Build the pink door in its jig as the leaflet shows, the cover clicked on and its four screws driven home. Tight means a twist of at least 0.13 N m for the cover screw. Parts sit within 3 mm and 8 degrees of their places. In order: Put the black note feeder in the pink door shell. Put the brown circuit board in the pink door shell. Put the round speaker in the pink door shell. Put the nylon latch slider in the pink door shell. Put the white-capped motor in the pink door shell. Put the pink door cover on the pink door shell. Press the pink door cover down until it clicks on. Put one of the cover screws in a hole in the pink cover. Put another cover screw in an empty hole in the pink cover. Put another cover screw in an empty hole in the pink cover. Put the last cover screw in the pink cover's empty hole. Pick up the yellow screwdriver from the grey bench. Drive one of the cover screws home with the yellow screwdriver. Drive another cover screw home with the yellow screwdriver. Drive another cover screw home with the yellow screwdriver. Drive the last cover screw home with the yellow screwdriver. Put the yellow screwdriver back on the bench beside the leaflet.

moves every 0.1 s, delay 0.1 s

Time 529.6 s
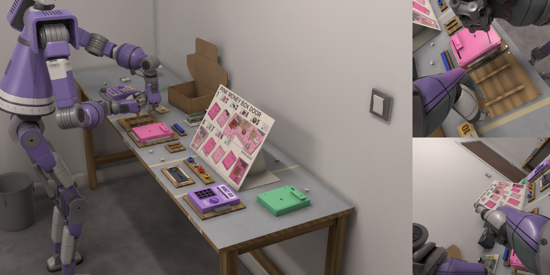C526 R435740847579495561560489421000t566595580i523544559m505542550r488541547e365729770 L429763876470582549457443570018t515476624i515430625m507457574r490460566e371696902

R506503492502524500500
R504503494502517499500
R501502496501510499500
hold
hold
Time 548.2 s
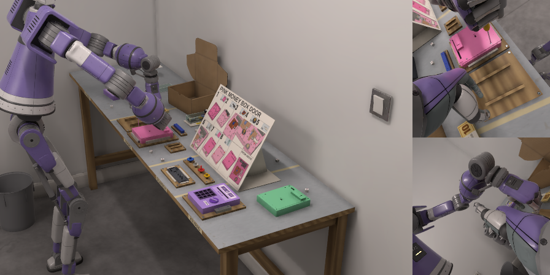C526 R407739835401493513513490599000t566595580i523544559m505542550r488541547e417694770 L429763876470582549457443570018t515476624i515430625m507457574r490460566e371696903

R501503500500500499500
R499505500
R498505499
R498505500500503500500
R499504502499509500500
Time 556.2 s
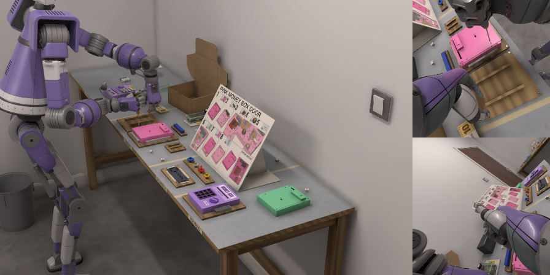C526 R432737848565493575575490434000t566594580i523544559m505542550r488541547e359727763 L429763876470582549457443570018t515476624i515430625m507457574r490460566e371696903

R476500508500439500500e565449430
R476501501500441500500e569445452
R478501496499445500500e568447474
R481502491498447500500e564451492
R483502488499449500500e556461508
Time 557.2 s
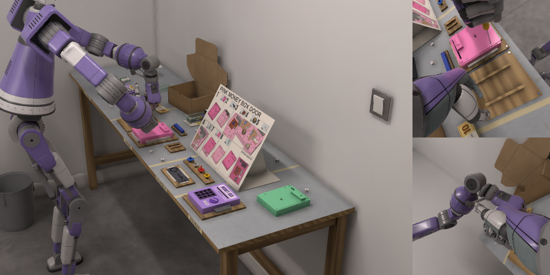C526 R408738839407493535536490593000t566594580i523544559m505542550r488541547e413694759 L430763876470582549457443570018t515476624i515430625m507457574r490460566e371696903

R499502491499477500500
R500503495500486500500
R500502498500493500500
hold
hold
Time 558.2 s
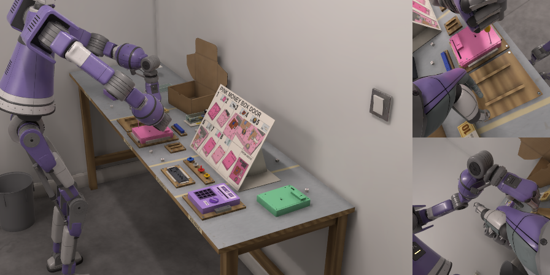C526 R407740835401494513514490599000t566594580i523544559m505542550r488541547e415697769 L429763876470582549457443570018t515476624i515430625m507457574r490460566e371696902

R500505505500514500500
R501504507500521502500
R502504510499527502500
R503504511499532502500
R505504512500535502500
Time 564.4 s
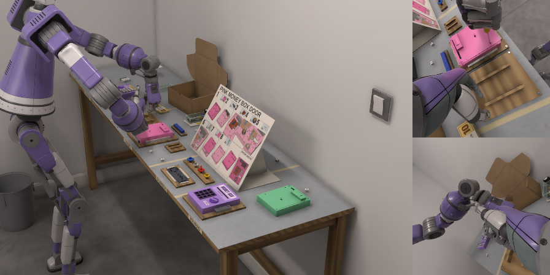C526 R411741847436496577577488563000t566594580i523544559m505542550r488541547e400698746 L429763876470582549457443570018t515476624i515430625m507457574r490460566e372696903

R513504509501539502500
R514505507501539502500
R515505505501539502500
R516505503501540502500e444539516
R516505501502540502500e446538527
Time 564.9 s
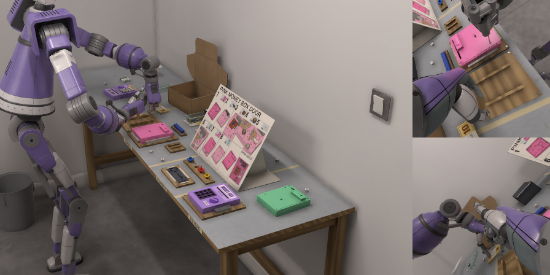C526 R421741852501495600599488499000t566594580i523544559m506542550r488541547e376714745 L429763876470582549457443570018t515476624i515430625m507457574r490460566e371696903

R516505499502541502500
R516505496502542502500
R516505494502542501500
R515504492502542501500
R513504490503541500500
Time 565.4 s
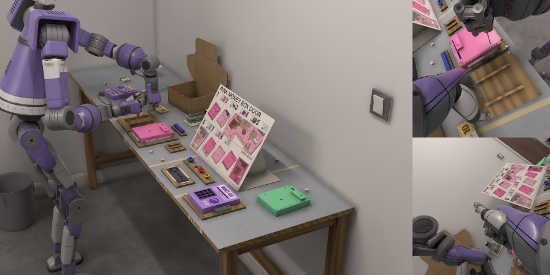C526 R433741849567495574574488433000t566594580i523544559m505542550r488541547e352730770 L429763876470582549457443570018t515476624i515430625m507457574r490460566e372696903

R511504489503538500500e492509563
R508505490502532500500e508504548
R506504492502524500500e515502533
R503504496502513499500e511501518
hold
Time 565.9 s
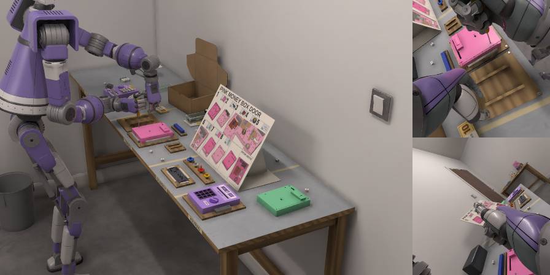C526 R439741842596496529528488405000t566594580i523544559m505542550r488541547e353732790 L429764876470582549457443570018t515476624i515430625m507457574r490460566e371696903

hold
hold
R499498497
R498492497503498498500
R496490502502486498500
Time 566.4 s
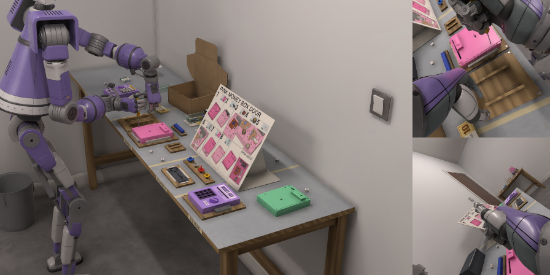C526 R439741842596496528527489404000t566594580i523544559m505542550r488541547e353732790 L429763876470582549457443570018t515476624i515430625m507457574r490460566e371696903

R493493509501472499500
R487497512501457499500e517486427
R482499514501446499500e535474415
R478500511500440499500e551460417
R476500508500440500500e562451433
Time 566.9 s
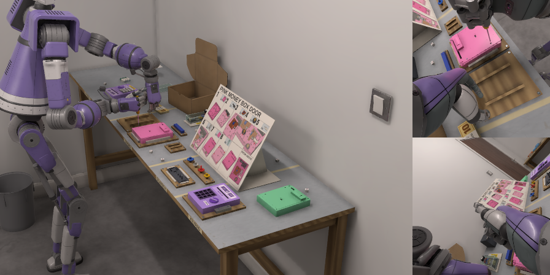C526 R431737849556493583582490444000t566594580i523544559m505542550r488541547e365723754 L429763876470582549457443570018t515476624i515430625m507457574r490460566e371696903

R477500502500443500500e567447454
R478502497499445500500e569447474
R481502491498447500500
R483501487499448500500
R485501485499447500500
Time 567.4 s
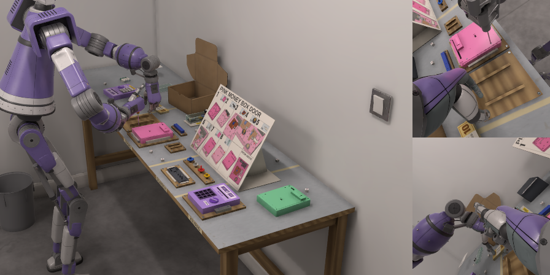C526 R417737850470493595595489529000t566594580i523544559m505542550r488541547e392702742 L429763876470582549457443570018t515476624i515430625m507457574r490460566e372696903

R486501482499444500500
R490502480498446500500
R494501482498454499500
R497501486499465499500
R499502491500477500500
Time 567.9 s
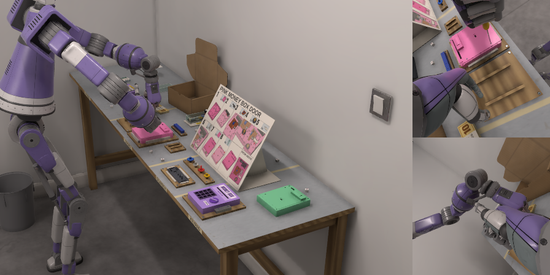C526 R408738838405494530531490595000t566594580i523544559m505542550r488541547e414695763 L430763876470582549457443570018t515476624i515430625m507457574r490460566e372696903

R500503495500485500500
R500502498
hold
hold
R499501500
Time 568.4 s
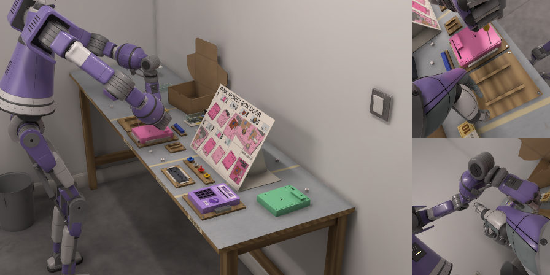C526 R407739835401494513513490599000t566594580i523544559m505542550r488541547e416696769 L429763876470582549457443570018t515476624i515430625m507457574r490460566e372696903

R499503500
R498507499
R497509499500501499500
R498507502500507499500
R499506505499514501500
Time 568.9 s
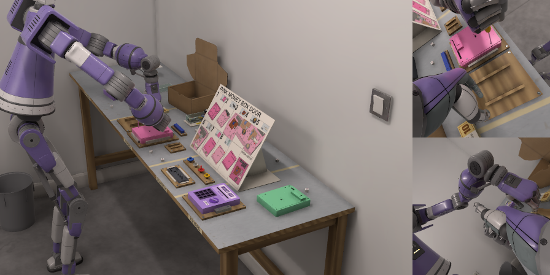C526 R407741835401495514515489598000t566594580i523544559m506542550r488541547e415697769 L429763876470582549457443570018t515476624i515430625m507457574r490460566e372696903

R501505508499521502500
R502505510499526502500
R503505511500531503500e482501469
R505505512500535503500
R508505513500538503500
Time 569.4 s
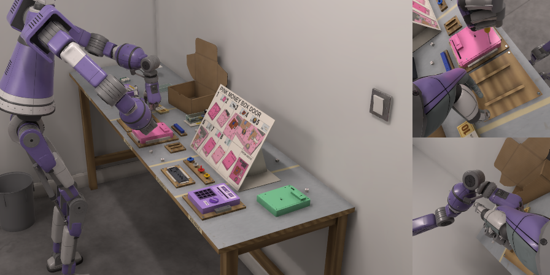C526 R409741843420496560560488579000t566594580i523544559m506542550r488541547e408696752 L429763876470582549457443570018t515476624i515430625m507457574r490460566e371696903

R510505513501540503500
R511505511501540503500
R513505509501540503500
R514505508502539503500
R515505506502540503500e448537505
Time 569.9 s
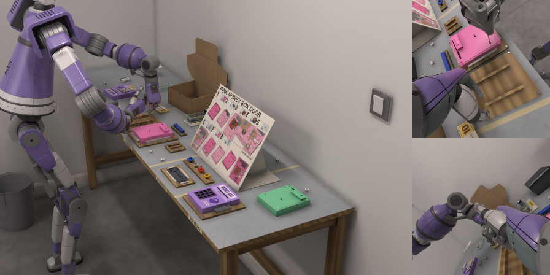C526 R417741851477495597597487522000t566594580i523544559m506542550r488541547e388706743 L429763876470582549457443570018t515476624i515430625m507457574r490460566e371696903

R516505503502539503500
R516506502502540503500
R516506499502541502500
R516506497502542502500
R516506494503542502500e458529557
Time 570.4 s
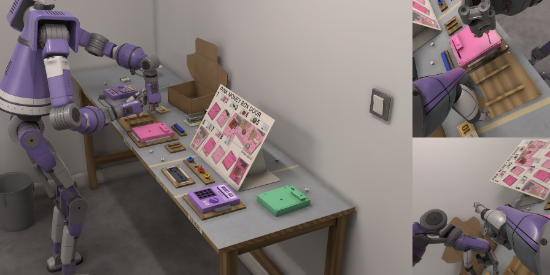C526 R428741851540496592591488460000t566594580i523544559m506542550r488541547e365721752 L429763876470582549457443570018t515476624i515430625m507457574r490460566e372696903

R516505492503542501500
R514505490503541500500
R512505489503538500500
R509505490503532500500e503505552
R507505491503526499500e516502536
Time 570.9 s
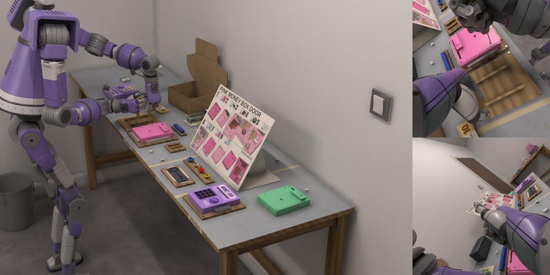C526 R438741844592496540539489409000t566594580i523544559m506542550r488541547e350732787 L429763876470582549457443570018t515476624i515430625m507457574r490460566e371696902

R504505495503515498500e515501520
R501505498
hold
hold
R499498498502501498500
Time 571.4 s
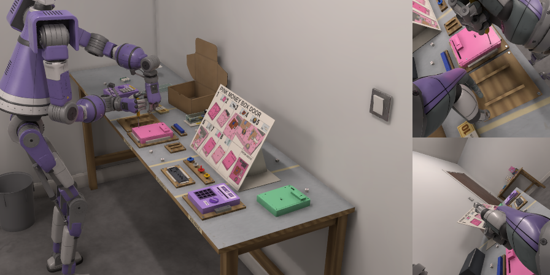C526 R439741842596496528527489404000t566594580i523544559m506542550r488541547e353732791 L429763876470582549457443570018t515476624i515430625m507457574r490460566e372696903

R498492497502499498500
R496490501502486497500
R493493508502471498500
R487497512501456499500e517486427
R482499514501446499500e535474415
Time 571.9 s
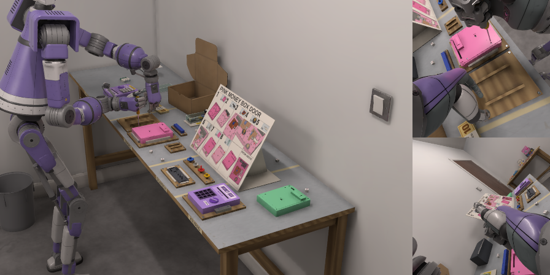C526 R436738845585494553552490415000t566594580i523544559m505542550r488541547e353732780 L429763876470582549457443570018t515476624i515430625m507457574r490460566e372696903

R478500512500440499500e552460415
R476500508500440500500e563451432
R477500502500444500500e566447454
R478501497499446500500e567447473
R481502492499449500500e563453492
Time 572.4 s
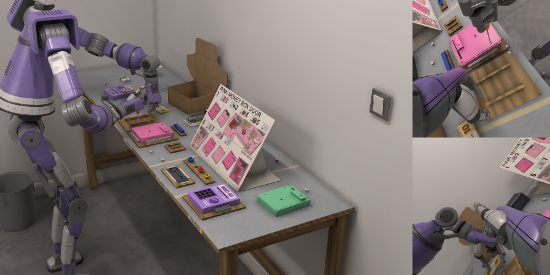C526 R421737851498493600599489501000t566594580i523544559m505542550r488541547e379712744 L430763876470582549457443570018t515476624i515430625m507457574r490460566e371696903

R484502488499450500500
R485500485499447500500
R486500483499445499500
R489501481498445499500
R493501482498453500500
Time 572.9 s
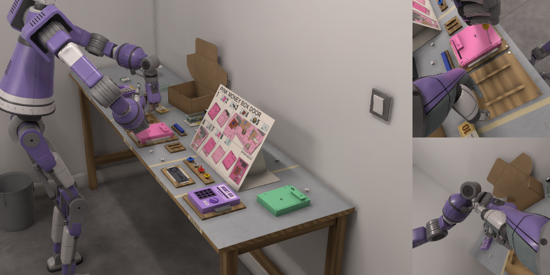C526 R409738841414494550550489586000t566594580i523544559m505542550r488541547e410694754 L429763876470582549457443570018t515476624i515430625m507457574r490460566e372696903

R497501486499465500500
R498502490500475500500
R500503494500484499500
R500502498500492500500
hold
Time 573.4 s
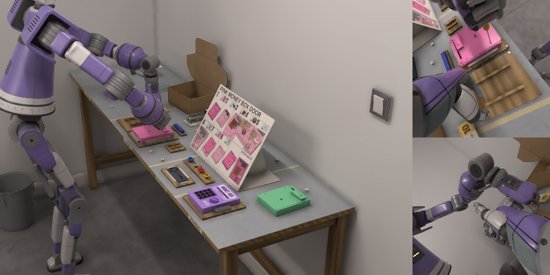C526 R407739835401494514514491599000t566594580i523544559m505542550r488541547e416696768 L429763876470582549457443570018t515476624i515430625m507457574r490460566e372696903

hold
R500501500
R499504500
R497508499
R495511498500501500500
R497509501500507500500
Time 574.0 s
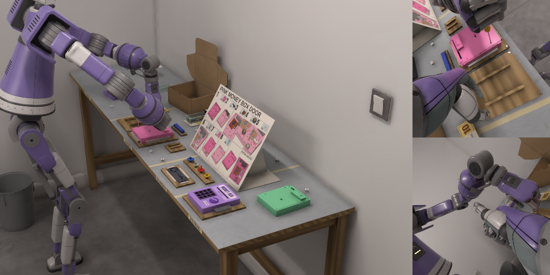C526 R407740835401494513513490599000t566594580i523544559m505542550r488541547e415697769 L429763876470582549457443570018t515476624i515430625m507457574r490460566e372696903

R498508504499514501500
R500507507499521503500
R502507510500527504500
R504507512500531504500
R505507513500535504500e477506470
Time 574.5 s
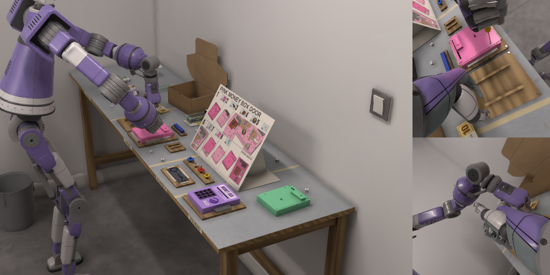C526 R407741840410497544544488589000t566594580i523544559m506542550r488541547e409696755 L429764876470582549457443570018t515476624i515430625m507457574r490460566e371696902

R507507513501537504500e474509474
R509507512501537504500
R511507511501536505500
R512507509501534505500
R511507507502530504500
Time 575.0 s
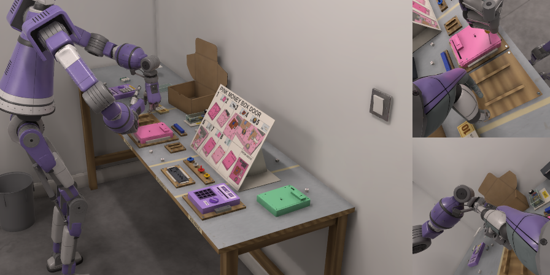C526 R413741849454496589588487545000t566594580i523544559m506542550r488541547e395702744 L429763876470582549457443570018t515476624i515430625m507457574r490460566e371696903

R509507505502524504500
R505507503502514504500
hold
R500507499503502503500
R499507499
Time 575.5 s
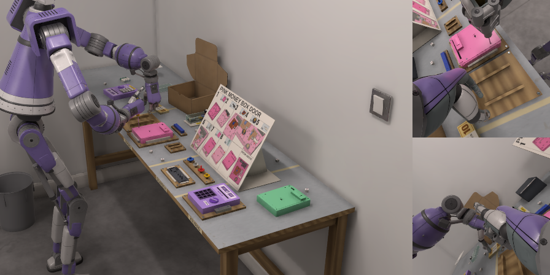C526 R418741852480497598597488519000t566594580i523544559m506542550r488541547e386707743 L429763876470582549457443570018t515476624i515430625m507457574r490460566e371696903

hold
R499506499
R501499497
R502491495503498503500
R498489494504487502500
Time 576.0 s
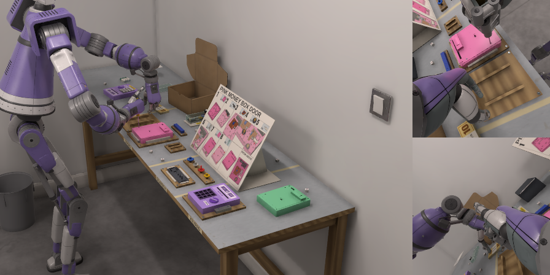C526 R418741851481497598598489519000t566594580i523544559m505542550r488541547e386707742 L429764876470582549457443570018t515476624i515430625m507457574r490460566e372696903

R491492494503473501500
R487497491502460500500
R486499487500452500500
R488501483499450500500
R491502481498451500500
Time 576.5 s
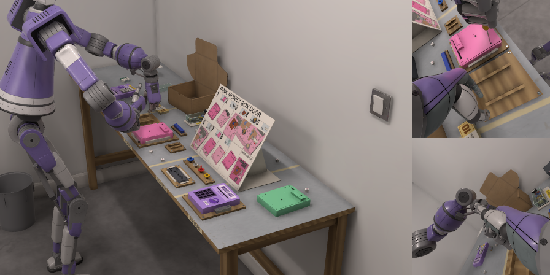C526 R411737846434493575575489565000t566594580i523544559m505542550r488541547e403697746 L430763876470582549457443570018t515476624i515430625m507457574r490460566e372696903

R494501483498460500500
R498500487499468500500
R499502491500477500500
R499504494500485500500
R499503497500492500500
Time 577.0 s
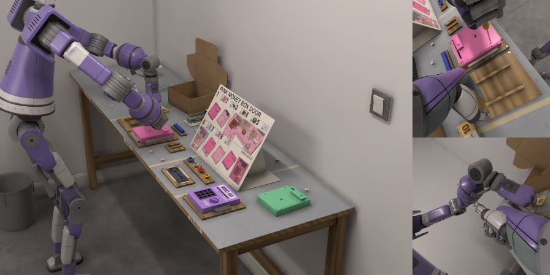C526 R407738836402493520520490597000t566594580i523544559m505542550r488541547e415696765 L430763876470582549457443570018t515476624i515430625m507457574r490460566e372696903

hold
hold
R500502500
R500504500501500499500
R498509499
